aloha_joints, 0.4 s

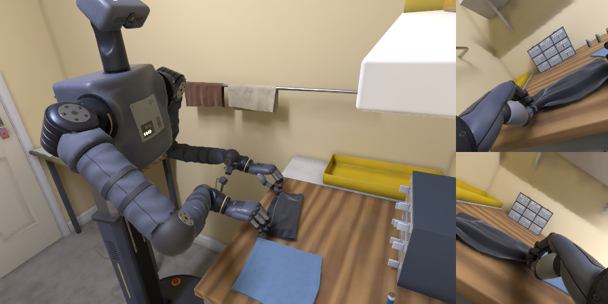R joints 54 13 -115 104 -20 -98 120, 459 17 158, 55 7 -83, 83 -10 54, 0, tips 16 47 121, 22 57 125, 4 56 124, -12 53 122, -27 55 109. L joints -23 14 -1 116 11 -23 8, 465 227 158, 54 -14 -83, -84 -1 -54, 0, tips 18 -50 120, 18 -60 126, 4 -51 123, -13 -53 122, -27 -54 109. Torso joints 830. Base. Camera 608 -654 768, -32 84 -44, 95 31 -8
[-0.395, 0.236, -0.020, 2.031, 0.192, -0.397, 0.147, 0.00, 0.018, -0.050, 0.120, 0.018, -0.060, 0.126, 0.004, -0.051, 0.123, -0.013, -0.053, 0.122, -0.027, -0.054, 0.109, 0.946, 0.233, -2.003, 1.808, -0.352, -1.711, 2.098, 0.00, 0.016, 0.047, 0.121, 0.022, 0.057, 0.125, 0.004, 0.056, 0.124, -0.012, 0.053, 0.122, -0.027, 0.055, 0.109, 0.830, 0.000, 0.000, 0.000]

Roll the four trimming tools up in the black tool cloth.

[-0.382, 0.239, -0.020, 2.030, 0.194, -0.409, 0.149, 0.20, 0.014, -0.028, 0.125, 0.022, -0.062, 0.126, 0.004, -0.063, 0.126, -0.013, -0.062, 0.122, -0.028, -0.065, 0.109, 0.953, 0.238, -1.996, 1.810, -0.347, -1.704, 2.093, 0.19, 0.015, 0.030, 0.125, 0.021, 0.063, 0.125, 0.004, 0.063, 0.125, -0.012, 0.063, 0.122, -0.027, 0.065, 0.109, 0.830, 0.000, 0.000, 0.000]
